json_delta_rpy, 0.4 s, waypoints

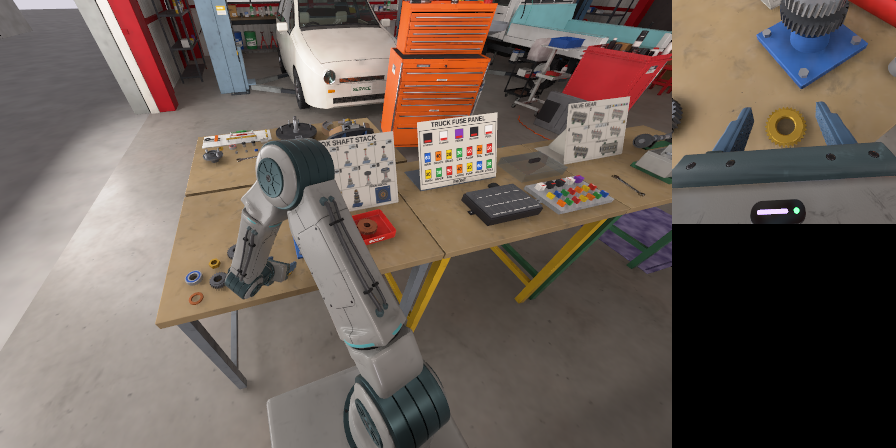R 547 123 49, 63 -43 -64, -56 -83 0, 73. Camera 1 123 722, 68 -23 -69, -33 -95 0

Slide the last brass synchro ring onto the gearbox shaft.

{"arm": {"position": {"x": -0.6, "y": 0.2, "z": -32.6}}}
